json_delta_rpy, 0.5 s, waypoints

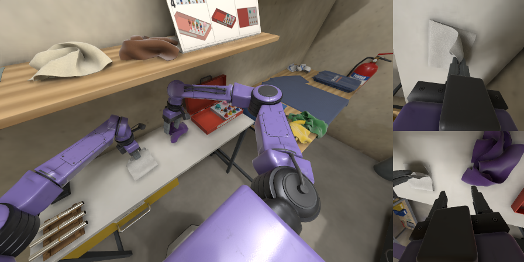R 558 -233 120, 4 26 -97, 26 -94 -24, 60. L 562 -27 57, 0 0 -100, 99 16 0, 6. Base. Head -38 48. Camera 112 -49 616, 53 -41 -74, -62 -79 0

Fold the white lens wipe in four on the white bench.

{"right": {"position": {"x": -0.1, "y": 0.0, "z": 0.0}, "rotation": {"roll": -0.1, "pitch": -0.1, "yaw": 0.0}}, "left": {"position": {"x": -6.1, "y": -0.2, "z": -6.4}, "rotation": {"roll": -0.1, "pitch": 2.0, "yaw": 0.0}}, "base": {"forward": -0.1, "left": 0.0, "turn_left": 0.0}}
